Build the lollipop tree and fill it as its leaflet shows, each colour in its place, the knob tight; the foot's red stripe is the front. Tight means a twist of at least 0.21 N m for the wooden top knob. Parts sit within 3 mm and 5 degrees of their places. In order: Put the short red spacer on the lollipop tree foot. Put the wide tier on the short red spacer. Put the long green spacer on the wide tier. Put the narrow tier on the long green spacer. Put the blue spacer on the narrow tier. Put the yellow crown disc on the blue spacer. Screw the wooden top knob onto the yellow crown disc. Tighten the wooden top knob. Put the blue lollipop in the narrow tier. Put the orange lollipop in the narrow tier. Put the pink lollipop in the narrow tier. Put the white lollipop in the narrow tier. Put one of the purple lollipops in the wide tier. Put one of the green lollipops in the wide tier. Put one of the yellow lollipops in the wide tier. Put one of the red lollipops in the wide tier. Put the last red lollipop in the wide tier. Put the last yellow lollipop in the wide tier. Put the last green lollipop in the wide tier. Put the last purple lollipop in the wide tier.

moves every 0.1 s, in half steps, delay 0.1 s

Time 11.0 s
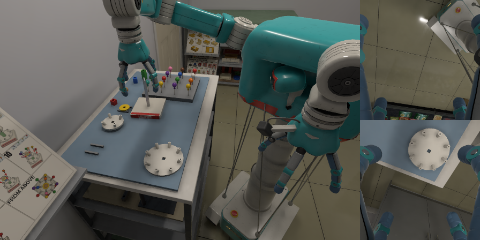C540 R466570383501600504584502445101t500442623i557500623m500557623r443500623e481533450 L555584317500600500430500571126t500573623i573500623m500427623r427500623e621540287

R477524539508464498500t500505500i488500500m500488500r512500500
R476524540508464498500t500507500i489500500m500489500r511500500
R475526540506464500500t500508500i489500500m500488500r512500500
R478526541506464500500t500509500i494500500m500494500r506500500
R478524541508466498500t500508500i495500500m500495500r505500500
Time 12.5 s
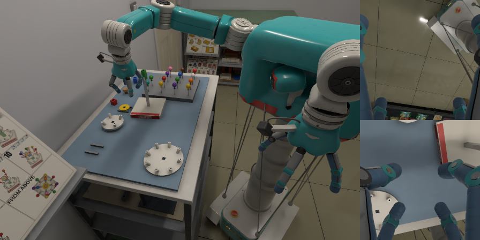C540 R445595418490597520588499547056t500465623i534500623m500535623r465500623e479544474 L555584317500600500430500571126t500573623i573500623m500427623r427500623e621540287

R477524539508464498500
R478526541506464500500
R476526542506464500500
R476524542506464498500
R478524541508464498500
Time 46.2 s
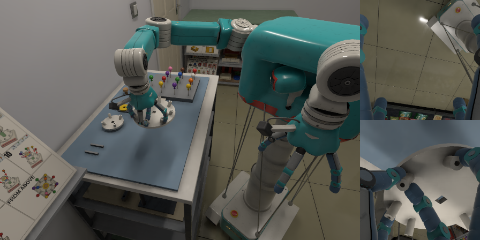C540 R468599383505598518524481595004t500471622i555500623m500488614r446500623e477550445 L555584317500600500430500571126t500573623i573500623m500427623r427500623e621540287

R478448595500494500500i448496484r552496483e504464584
R476470602502494499500i448496484m500486486r552496483e508480591
R475488606502496499500i448496484m500486487r552496483
R473498607500496500500i448496484r552496483
R473504607500494500500i448496485m500487488r552496484
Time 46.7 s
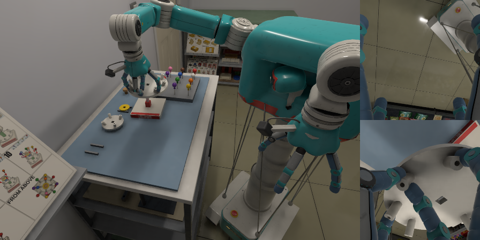C540 R462587408503598519519481596004t500471622i555500623m500488614r446500623e479541469 L555584316500600500430500571126t500573623i573500623m500427623r427500623e621540287

R473510607502494499500i448496484r552496483
R474516602502496499500i448496484r552496483
R475520598500496500500i448496485m500488489r551496484
R481518584500496500500i448495484r551496483
R488512561i448495484r551495483
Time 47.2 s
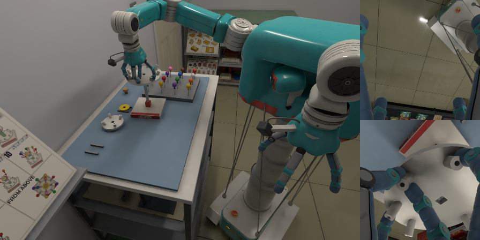C540 R454592437503598519515481597004t500471622i555500623m500488614r446500623e487541491 L555584317500600500430500571126t500573623i573500623m500427623r427500623e621540287

R491506536i448495484m500489490r551495483
R496500516i448495484r551495483
Ri448495485m500489491r551495484
Ri449495484m500490491r551495483
Ri449495484r551495483
R502504499498500501500i449495484m500490491r551495483
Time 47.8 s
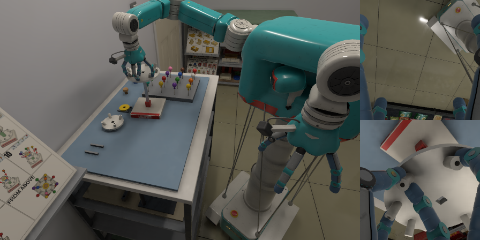C540 R452594446502598519514481597004t500471622i555500623m500488615r446500623e490541497 L555584317500600500430500571126t500573623i573500623m500427623r427500623e621540287

R502518499494498502500i449495485m500490492r551495484
R502528501494500502500i449495484m500491492r551495483
R502526501496500501500i449495484r551495483
R502518499i449495484r551495483
Ri449495485m500491493r551495484
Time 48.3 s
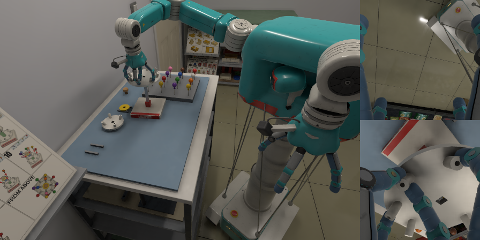C540 R452600446502599515514485598004t500471622i555500623m500488615r446500623e491541499 L555583317500600500430500571126t500573623i573500623m500427623r427500623e621540287

Ri449495484m500492493r551495483
Rt500530484i449494485r551495484
Ri449494485r551494484
R502498501i449494485m500492494r551494484
R503502503i449494484m500493494r551494483
R503506503i449494485r551494484
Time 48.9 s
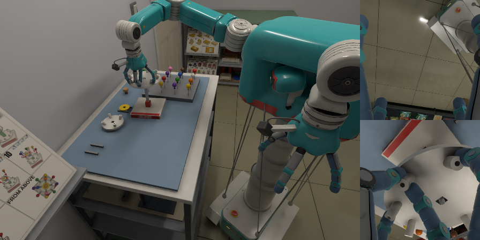C540 R452602446502599515513485598004t500471622i555500623m500488615r446500623e491542499 L555584317500600500430500571126t500573623i573500623m500427623r427500623e621540287

R502506501i449494485m500493495r551494484
R502504501i449494485r551494484
Rt500531482i449494485m500494496r551494484
Ri449494485r550494484
R501500502i449494485r550494484
Ri449494484r550494484
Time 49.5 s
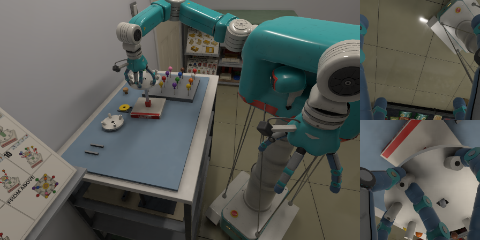C540 R452603446501599515513485598004t500471622i555500623m500488615r447500623e491542499 L555584317500600500430500571126t500573623i573500623m500427623r427500623e621540287

R501496502496500499500i449494484r550494484
R501490504490500501500i449494485r550494484
R501492504490500503500i450494485m500494496r550494484
R501502502t500529484i449494485r550494484
R501506502i449493484m500495496r550494484
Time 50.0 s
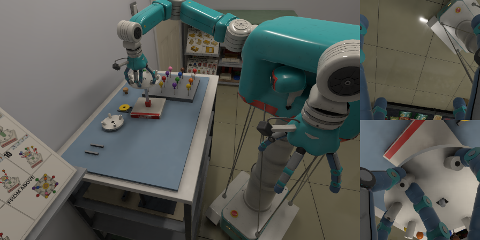C540 R452603446501599510513490599004t500471622i555500623m500488615r447500623e492541501 L555584317500600500430500571126t500573623i573500623m500427623r427500623e621540287

Rt500531483i450493485r550494484
R501502502i450493485r550493484
R501502502t500530484i450493485r550493484
Ri450493485r550493484
R501498502496500499500i450493485r550493484
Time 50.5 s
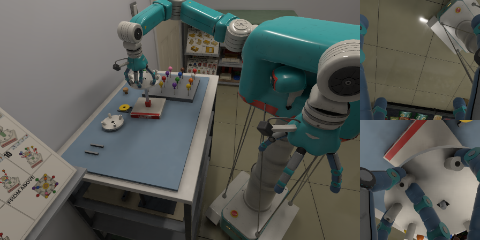C540 R452604446501599510513490599004t500471622i554500623m500489615r447500623e492541501 L555584317500600500430500571126t500573623i573500623m500427623r427500623e621540287

R501492502494500500500i450493485r550493484
R500494500494500502500t500530483i450493485r550493484
R500502500t500530484i450493485r550493484
R502506499i450493485r550493484
R502504501t500529484i450493484r550493484
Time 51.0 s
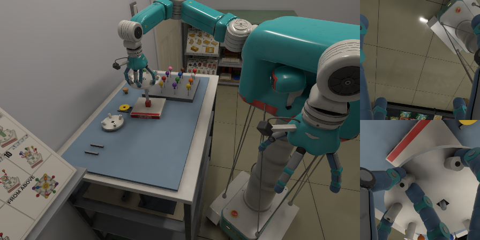C540 R452604446500600507513493599005t500471622i554500623m500489616r447500623e493541502 L555584317500600500430500571126t500573623i573500623m500427623r427500623e621540287

Ri450493484r550493484
Ri450493485r550493484
Ri450493485r550493484
R501506502i450493485r549493484
R501524502i450493485r550493484
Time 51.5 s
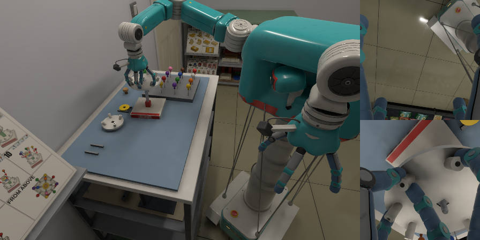C540 R452605446500600507513493599005t500471622i554500623m500489616r447500623e493541502 L555584317500600500430500571126t500573623i573500623m500427623r427500623e621540287

R502542501t500529485i450493485r550493484
R502556501502500499500i450493484r550493484
R502564501i450493484r550493484
R502566501502502499500i450493484r549493484
R503560503i450493484r549493484e488512487
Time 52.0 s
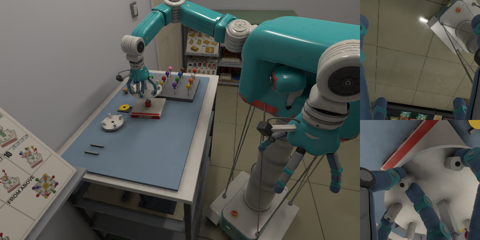C540 R452618446501600507513493599004t500471622i554500623m500489616r447500623e491545500 L555584317500600500430500571126t500573623i573500623m500427623r427500623e621540287

R503548503502500499500i450493484r549493484
R503536503i450492485r549493484
R503526503i450492484r549493484
R503514503i450492484r549492484
R503504503i450492484r549492484
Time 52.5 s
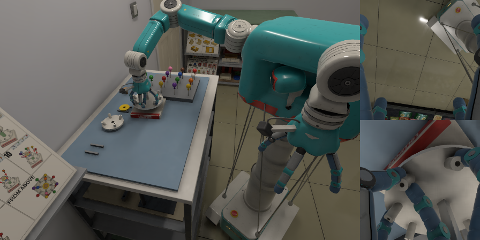C540 R452632446501600508514492599004t500471622i554500623m500489615r447500623e488548497 L555584317500600500430500571126t500573623i573500623m500427623r427500623e621540287

Ri450492484r549492484
Ri450492485m500495497r549492484
Ri450492485r549492484
Rt500496499i500499501m500514509r500499501
Rt500475499i509500500m500518510r491500500
Rt500474500i510500500m500518510r490500500
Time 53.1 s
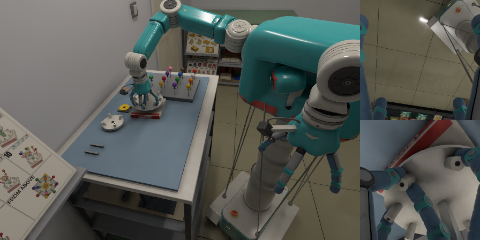C540 R452632446501600508514492599012t500468622i556500623m500493619r446500623e488548497 L555584316500600500430500571126t500573623i573500623m500427623r427500623e621540287

Rt500478499i510500499m500512505r489500499
Rt500501500i507500499m500505501
Rt500511501i505500500m500498498r495500500
Rt500512501i502500500m500491495
Rt500507500m500486492
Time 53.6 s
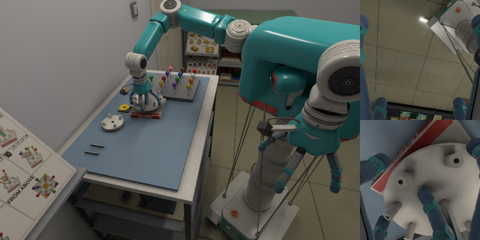C540 R452632446501600509514491599038t500453622i568500623m500505624r433500623e488548497 L555584317500600500430500571126t500573623i573500623m500427623r427500623e621540287

Rm500486492r501500500
Rt500502500m500489494
Rm500495499r501500500
Rm500502503
Rm500511507
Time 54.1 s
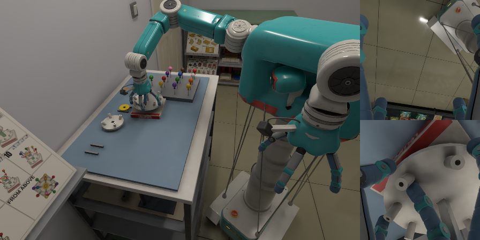C540 R452632446501600509514491599018t500459622i568500623m500490617r434500623e488548497 L555584317500600500430500571126t500573623i573500623m500427623r427500623e621540287

Rm500516508
hold
R501484496m500512504
R501462487m500508501
R499440482m500500498
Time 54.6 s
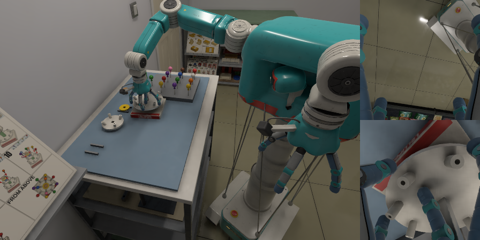C540 R452630445501600508514491599034t500459622i568500623m500507626r434500623e488548497 L555584317500600500430500571126t500573623i573500623m500427623r427500623e621540287

R498424478t500499500m500496496r499500500
R500410484498504501500m500494496
R500398494498508501500
R499394513498508501500t500499501m500498498
R496398532498510501500
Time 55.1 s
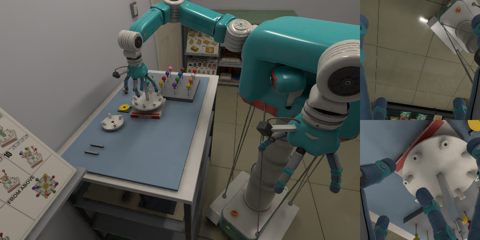C540 R452607441501600507517493598031t500458623i568500623m500503621r433500623e490543498 L555584317500600500430500571126t500573623i573500623m500427623r427500623e621540287

R491420558498512501500m500500499
R486448587498510501500
R482474602498510501500
R482490609498510501500
R482496609498508501500
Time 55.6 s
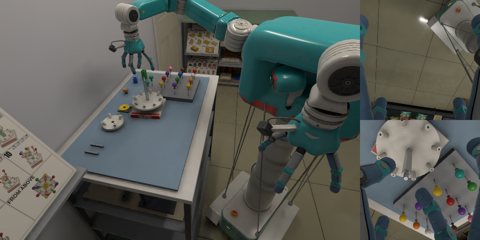C540 R448592465501600505528495596032t500457623i568500623m500502620r433500623e502537510 L555583317500600500430500571126t500573623i573500623m500427623r427500623e621540287

R482498609498508501500
R480498609498510501500
R482498610498510501500
R482502609498508501500e521502517
R482508609498508501500
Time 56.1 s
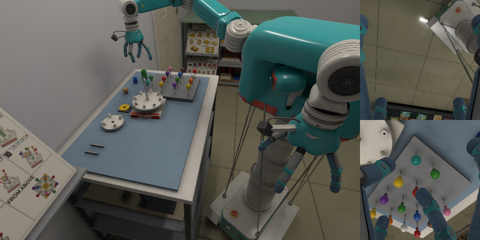C540 R443593492501600503536497593032t500457623i568500623m500502620r433500623e510535516 L555583317500600500430500571126t500573623i573500623m500427623r427500623e621540287

R481522605499508502500
R482536602501510502500
R484548595500510500500
R485558589498508501500
R485562581499508502500
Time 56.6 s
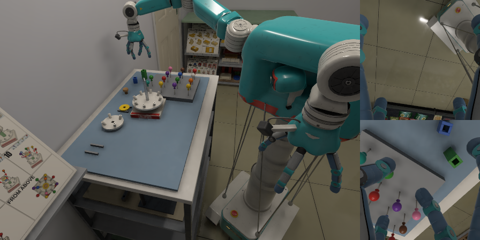C540 R438603520501600501543499590032t500457623i568500623m500502620r433500623e510537516 L555584317499600500430499571126t500573623i573500623m500427623r427500623e621540287

R488562578499508502500
R491552565498508501500
R492536546
R495520526501502502500
hold
